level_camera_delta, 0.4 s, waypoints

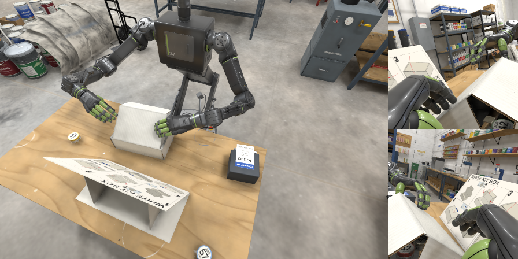R -359 610 582, 67 74 -9, 43 -48 -76, 95, tips 15 -10 124, 21 100 126, 4 101 125, -12 101 122, -27 100 105. L -126 637 521, -64 73 23, 74 51 44, 62, tips 15 -8 124, 21 -85 125, 4 -84 125, -12 -84 122, -28 -86 109. Base. Camera 767, 1 78 62, 100 -1 0

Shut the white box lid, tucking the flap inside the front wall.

R506466510515525514497t500503500i500501500m500500500r500500500l500500500 L500500500500500500497t500499500i500501500m500501500r500500500l500500500 B500500500
